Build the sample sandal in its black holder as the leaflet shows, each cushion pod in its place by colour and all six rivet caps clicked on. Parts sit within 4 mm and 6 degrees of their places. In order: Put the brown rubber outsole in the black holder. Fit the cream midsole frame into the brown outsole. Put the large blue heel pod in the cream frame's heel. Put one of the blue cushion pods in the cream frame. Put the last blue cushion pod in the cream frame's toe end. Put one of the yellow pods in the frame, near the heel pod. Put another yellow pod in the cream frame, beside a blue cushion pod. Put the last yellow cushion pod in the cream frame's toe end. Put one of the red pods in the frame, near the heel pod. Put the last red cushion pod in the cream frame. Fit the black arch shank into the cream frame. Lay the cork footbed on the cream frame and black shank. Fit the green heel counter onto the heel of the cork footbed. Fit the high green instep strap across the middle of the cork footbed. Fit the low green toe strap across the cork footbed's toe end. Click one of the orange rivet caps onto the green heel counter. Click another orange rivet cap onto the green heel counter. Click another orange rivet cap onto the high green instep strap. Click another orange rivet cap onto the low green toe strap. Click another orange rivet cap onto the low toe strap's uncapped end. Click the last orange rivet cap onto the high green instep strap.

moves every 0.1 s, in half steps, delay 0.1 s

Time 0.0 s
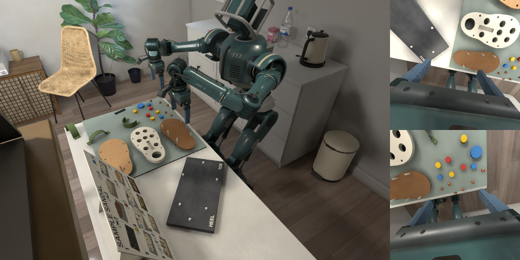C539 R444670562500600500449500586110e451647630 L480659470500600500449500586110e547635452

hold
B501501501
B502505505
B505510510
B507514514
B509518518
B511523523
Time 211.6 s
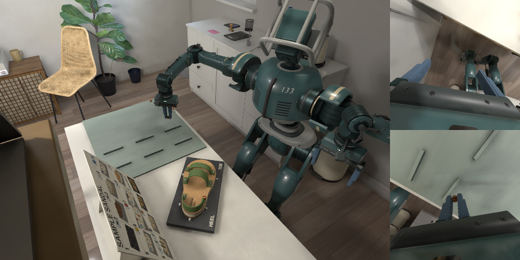C539 R462695510500600501401500517013e494638580 L606659388500600500435500576110e675634382

R522476400e447500434
R522478400e448494426
R520480398498500500500
R520482398
R522482398
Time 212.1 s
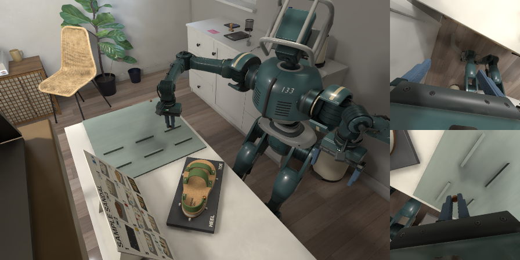C539 R468689482500600500401500517013e480638559 L606659388500600500435500576110e675634382

R522484398
R520484398
R520486398500502500500e481490401
R522488398e491488401
R522490398e498494400
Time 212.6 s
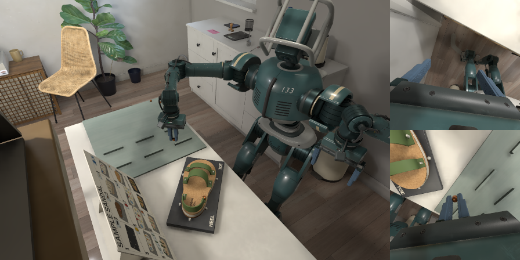C539 R474685456500600501402500518013e474636531 L606659388500600500435500576110e675634382

R520494398e506496401
R520498398e512498399
R520500398e520498400
R522504398e528496401 Le502498502
R520508398
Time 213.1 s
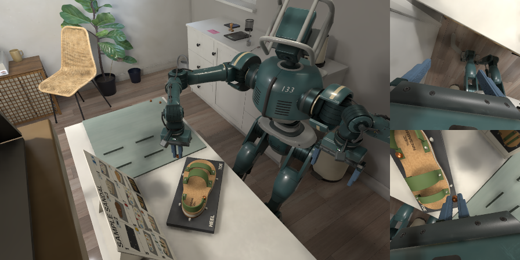C539 R481685425500600501402500518013e479635503 L606659388500600500435500576110e676633382

R520516398
R520526402
R518540414
R512550431498502502500
R506552458
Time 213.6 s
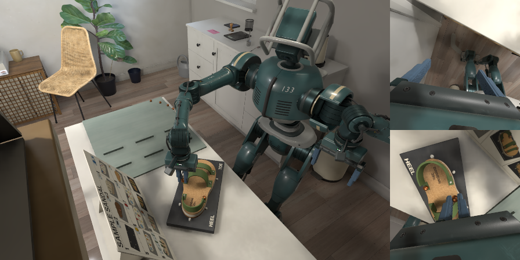C539 R485693403500600501402500519013e494639478 L606659387500600500435500576110e676633382

R501544482
R499524496
R498508500
hold
hold
hold
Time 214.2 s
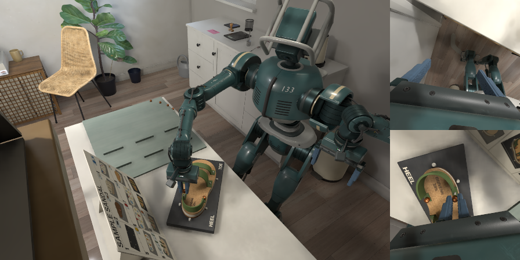C539 R486699401500600500402500519013e496642475 L606659388500600500435500576110e676633382

hold
hold
R498500502
hold
R500500500
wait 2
R500502500
R500506498
R501508496
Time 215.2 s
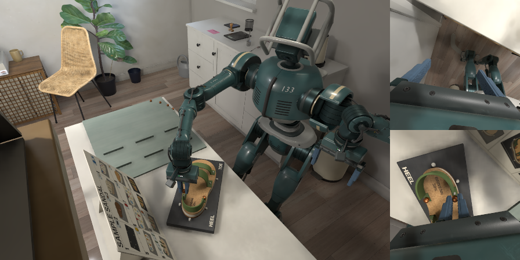C539 R485700401500600500402500519013e496642475 L606659388500600500435500576110e676633382

R500510498
R500510500
R500510500
R500508498
R500508498
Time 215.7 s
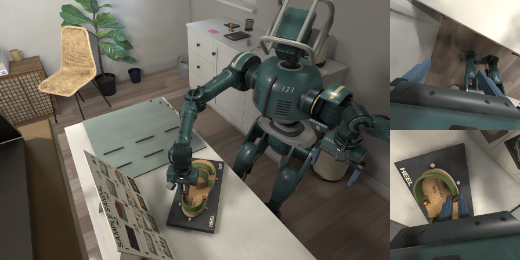C539 R486702401500600500402500519013e497644475 L606659388500600500435500576110e676633382

R500510500
R500510500
R500506500
hold
R502504500
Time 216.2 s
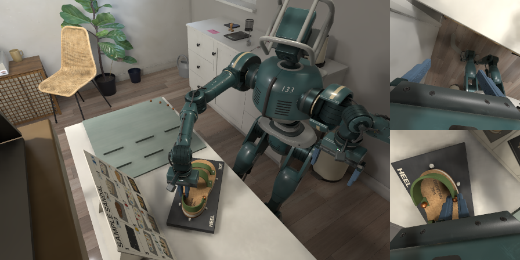C539 R486704400500600500402500519013e497645475 L606659388500600500435500576110e676633382

R500508500
R500512500
R500516500
R500500500
hold
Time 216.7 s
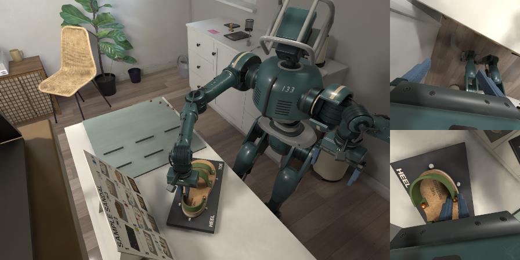C539 R485705400500600500402500519013e497645475 L606659388500600500435500576110e676633382

hold
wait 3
R500496500
R500494500
R500494500
hold
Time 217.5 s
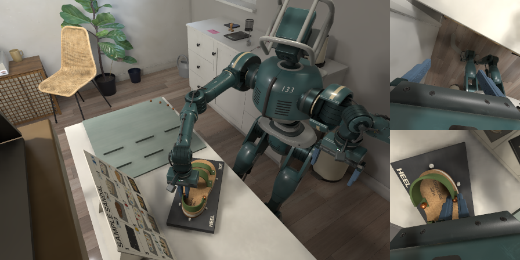C539 R486704400500600500402500519013e497645475 L606659388500600500435500576110e676633382

hold
R500496500500500500510
R500496500500500500506
hold
hold
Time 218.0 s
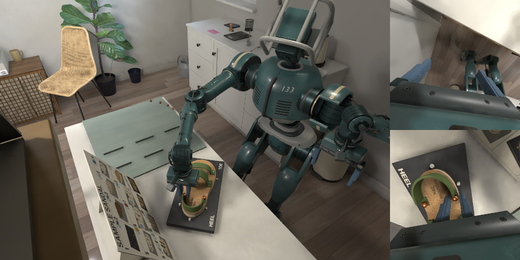C539 R485704400500600500402500519019e497644475 L606659388500600500435500576110e676633382

R500500500
R502482500
R502464500
R500454502
R499454504
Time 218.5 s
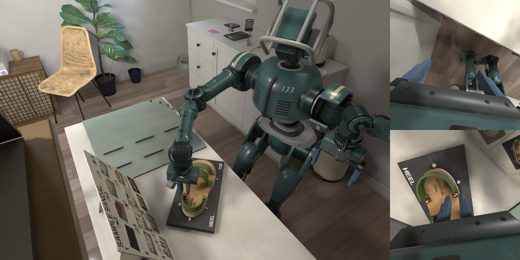C539 R486697401500600500402500519019e497641475 L606659388500600500435500576110e676633382

R496448522
R489442547
R485452572500504498500e442478573
R484468591500508498507
R482482600500512500500
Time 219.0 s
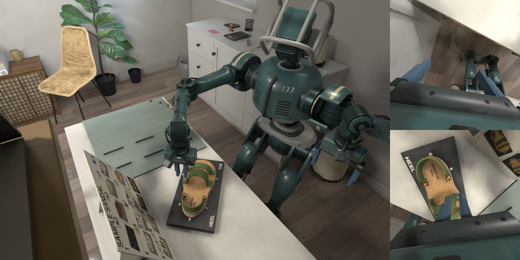C539 R482684418500600499403500523026e485636490 L606659388500600500435500576110e676634382

R479488604500516500500
R479496604502518498500
R481500604502518498500
R481504604502520498500e480502602
R481504604500522498500e487502605
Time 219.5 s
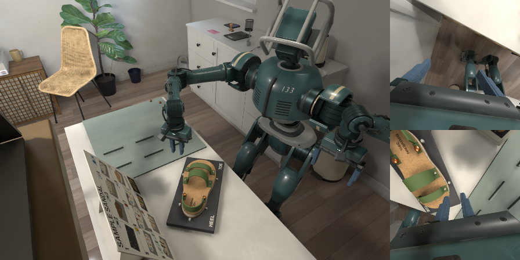C539 R477683444499600500407500538026e475637518 L606659387500600500435500576110e676633382

R481506604500522498500e494502601
R481510604502520498500
R480510602502520500500
R480510602500522500500
R481510604500522498500
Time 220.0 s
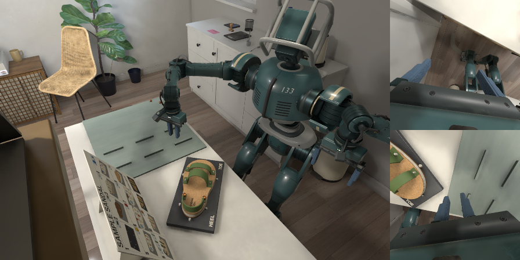C539 R471685475500600499418500558026e477639547 L606659388500600500435500576110e675634382

R481512604502520498500
R481514602502520500500
R480514600500520500500e545490589
R480516600500520498500
R481516602500520500500
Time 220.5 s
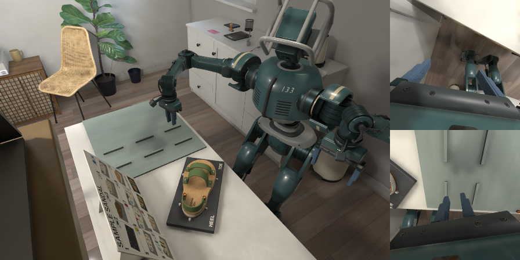C539 R466688500500600499430500571026e488637573 L606659388500600500435500576110e676633382

R481518602502520500500
R480516600502520500500
R480518600500522500500
R482520600500522500500
R481520602500520500500
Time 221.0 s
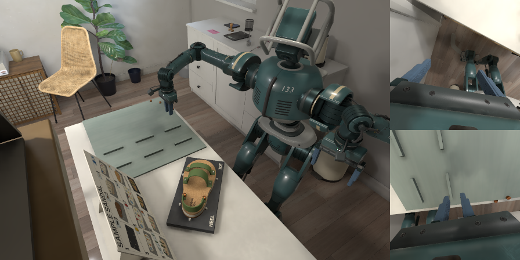C539 R461693528500600500445500584026e504634590 L606659388500600500435500576110e676633382

R480520600500520500500e552494538
R482524600500520500500
R482526600502518500500
R482528598502514500500
R481528596500512500500
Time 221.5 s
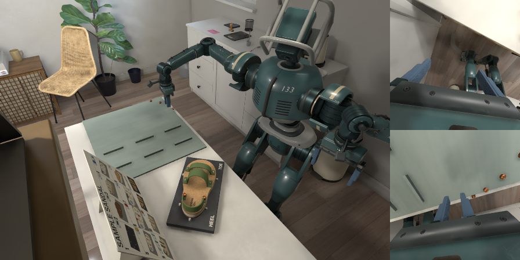C539 R455701559500600500461500592026e517632598 L606659388500600500435500576110e676633382

R482530590500508500500
R485534581500504500500
R490532557502502500500
R494526535502502500500
R497516516
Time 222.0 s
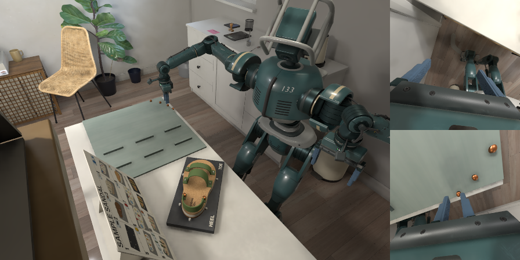C539 R452709575500600500465500594026e519631599 L606659388500600500435500576110e676633382

hold
hold
hold
hold
R500516502
R499530504e496512499
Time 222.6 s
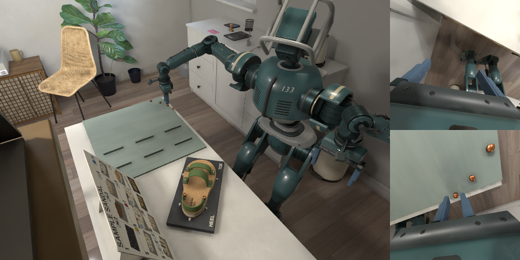C539 R452711575500600500465500594026e519631599 L606659388500600500435500576110e676633382

R500532502e492510497
R500524500
R500512500
R500504500
hold
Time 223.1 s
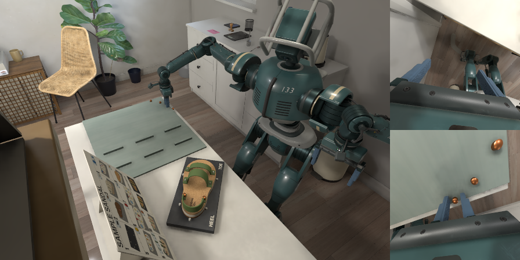C539 R452716576500600500465500594026e517632598 L606659388500600500435500576110e675634382

R500500500500500500481
hold
hold
hold
hold
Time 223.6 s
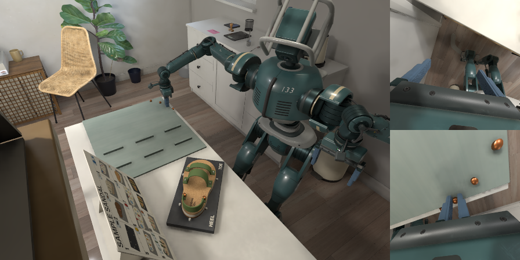C539 R452716576500600500465500594013e517632598 L606659388500600500435500576110e675634382

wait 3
R500490500
R501480496
R503472482
R507468463
R513468437500502500500
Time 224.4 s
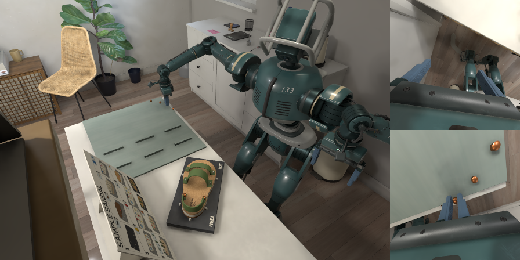C539 R453710572500600500465500594013e518631599 L606659388500600500435500576110e675634382

R517470416500504500500
R520472402500506500500
R520476398498508500500
R521480396498510500500
R521482396498512500500
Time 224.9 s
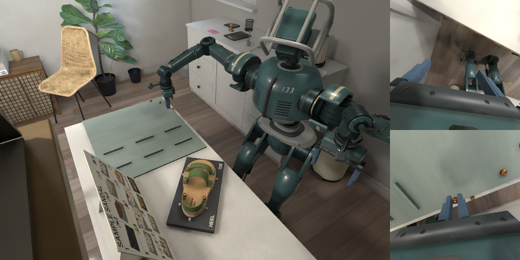C539 R458703545500600500471500596013e512632596 L606659388500600500435500576110e675634382

R521484396500514500500
R521486396500514498500
R521486396500512498500
R521488396498512500500
R523488394498514500500e441514443
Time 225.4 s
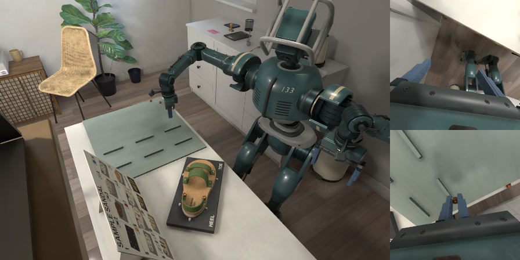C539 R464699517500600500483500599013e497637584 L606659388500600500435500576110e675634382

R521488394500514500500e439508432
R521490396500512500500e443510425
R521490396498512500500e448508419
R521490396500514500500e451508410
R521492394500514500500
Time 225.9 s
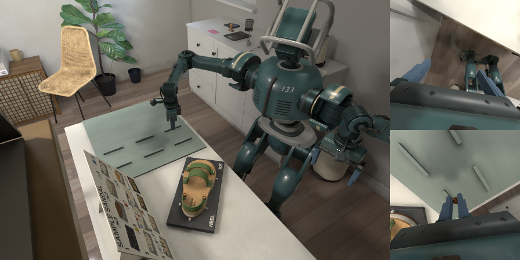C539 R470696491500600500495500600013e482639562 L606659388500600500435500576110e676633382

R523496394498512500500
R521494396498512500500
R521494396500512500500
R521496396500512502500
R521496394498512502500e495498395
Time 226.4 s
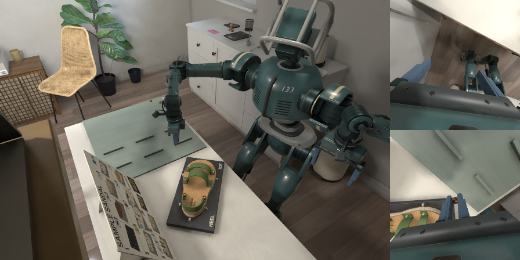C539 R476695459500600501508499600013e475642533 L606659388500600500435500576110e676633382

R521498394498512500500e502496399
R521500396498510500500e510502400
R520504398500508500500e518502400
R520510402500506502500e525504405
R518514412498504502500e527504416
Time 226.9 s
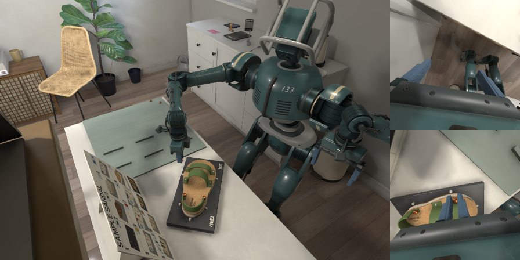C539 R482695430500600501517499599013e479642505 L606659387500600500435500576110e676633382

R514520435
R507522461
R503514482
hold
R498500500
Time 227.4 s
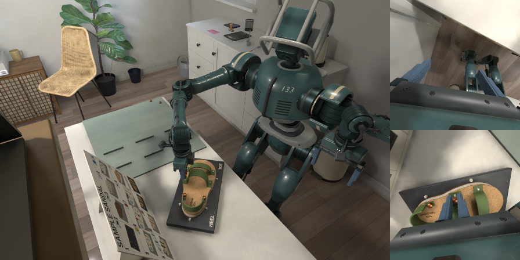C539 R485699420500600500518500598013e483643495 L606659388500600500435500576110e676633382

hold
hold
R500504500
R500508500
R502510500
R502510502
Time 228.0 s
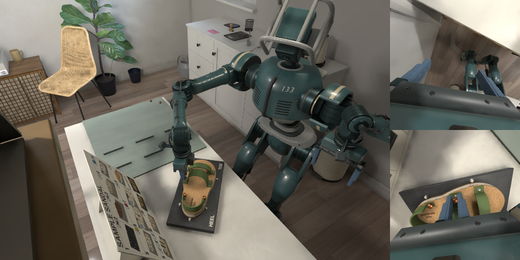C539 R484700420500600500518500598013e483644495 L606659388500600500435500576110e676633382

R500510502502502500500
R500510500
R502510500
R500510500
R500508500
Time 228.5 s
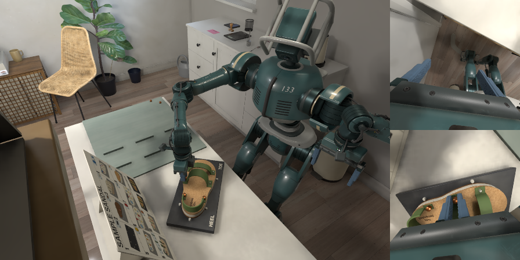C539 R485703420500600501519499598013e483645495 L606659388500600500435500576110e676633382

R500508500
hold
R500502500
R500506500
R500510500
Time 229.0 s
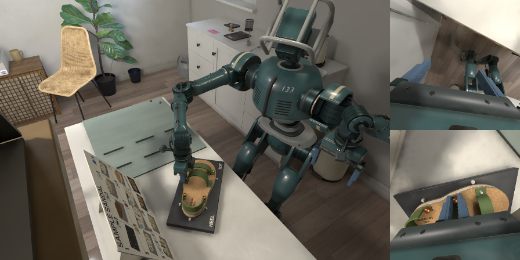C539 R485704420500600500519500598013e483646495 L606659388500600500435500576110e676633382

R500514500
R500500500
hold
hold
hold
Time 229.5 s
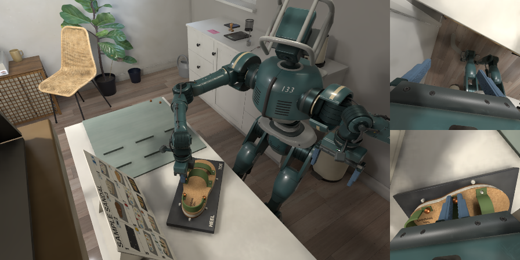C539 R485705420500600500519500598013e483646495 L606659387500600500435500576110e676633382

hold
hold
R500496500
R500494500
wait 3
R500496500500498500510
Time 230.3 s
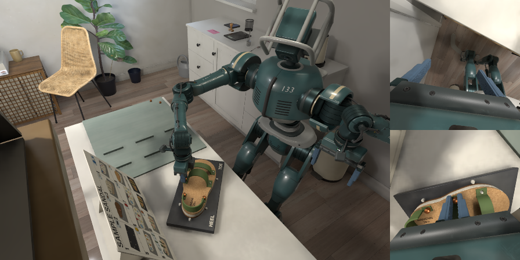C539 R485704420500600501519499598013e483646495 L606659387500600500435500576110e676633382

R500496500500498500506
hold
R500502500
R500496500
R500488500
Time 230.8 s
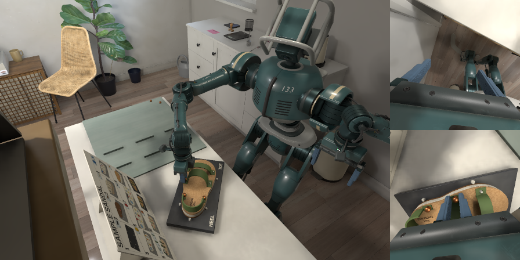C539 R485703420500600501518499598019e483646495 L606659388500600500435500576110e676633382

R498478510
R493474529
R484474552
R480480578
R475486593
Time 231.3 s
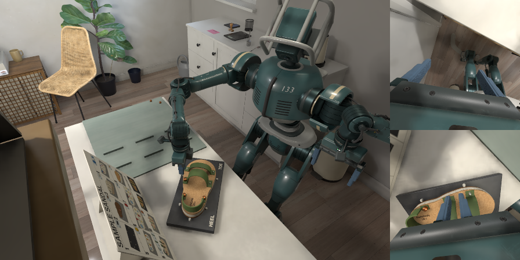C539 R481697434499600500518500598019e478643506 L606659387500600500435500576110e676633382

R472490601e478494602
R471492603500500498507e484488601
R473496603
R473498603
R471498603
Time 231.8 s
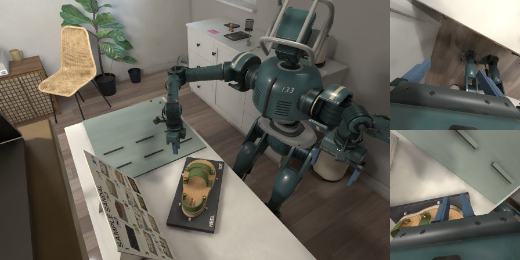C539 R474695459500600500518500598026e475642534 L606659388500600500435500576110e676634382

R471500603
R473502603
R473502605
R471502603
R471504603e539484586
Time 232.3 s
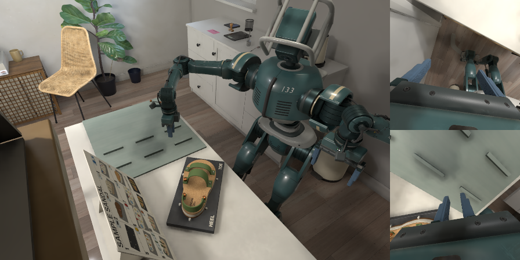C539 R465695491500600500518500598026e482641561 L606659388500600500435500576110e676634382

R471506603500498500500
R471504603
R473506603
R473506603
R471506603
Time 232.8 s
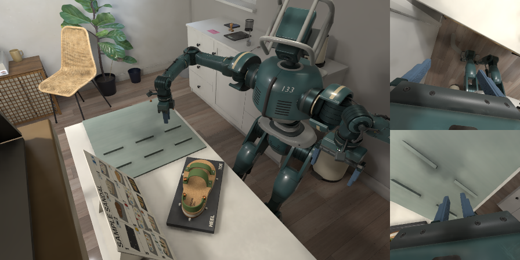C539 R458697516500600500517500599026e495637582 L606659388500600500435500576110e676633382

R471508603
R471508603
R474510601
R474510601
R471512603
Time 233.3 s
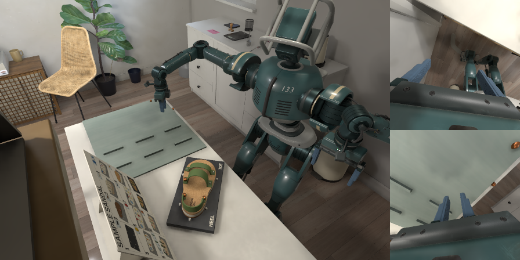C539 R449699547500600499517500599026e507633592 L606659388500600500435500576110e676633382

R471514603e527498519
R474516601e522502514
R472516601502498502500
R472520597
R475524591
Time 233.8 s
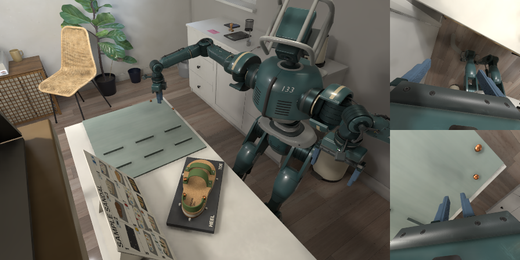C539 R442704572500600500516500599026e512632596 L606659388500600500435500576110e676633382

R481526574
R487526548
R493520525
R496510509
hold
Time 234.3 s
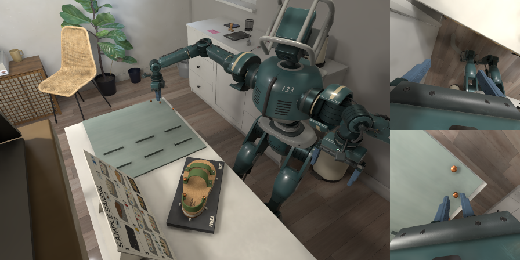C539 R439709584500600500516500599026e511633595 L606659388500600500435500576110e676633382

hold
R500514500
R500530502
R500532500
R500524500
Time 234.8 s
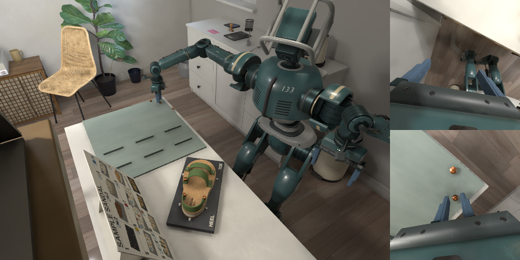C539 R439715584500600500516500599026e509633594 L606659388500600500435500576110e676633382

R502512500
R500504500
hold
R500500500500500500481
hold
hold
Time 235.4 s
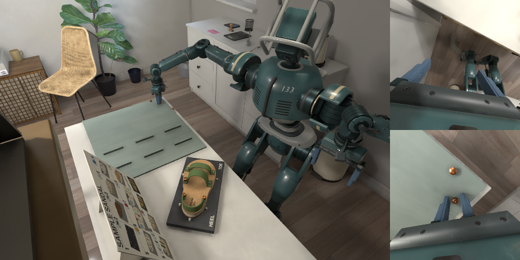C539 R439716585500600500516500599014e509633594 L606659388500600500435500576110e676633382

hold
hold
hold
R500490500
R501480496
R505472483
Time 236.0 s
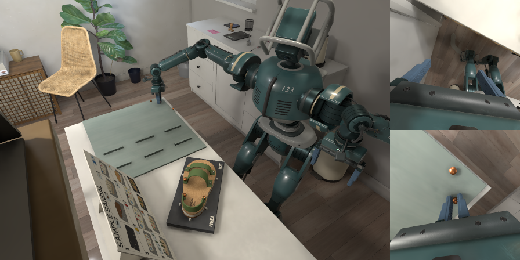C539 R439714584500600500516500599013e510633594 L606659388500600500435500576110e676633382

R510468465
R519468440
R525470419
R529472408e502506502
R530476404498500498500
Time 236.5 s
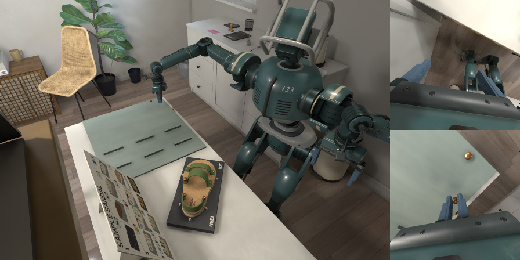C539 R445705567499600501516499599013e512632596 L606659388500600500435500576110e676633382

R530480402
R530484400
R530484400
R530484400500502500500
R530486400
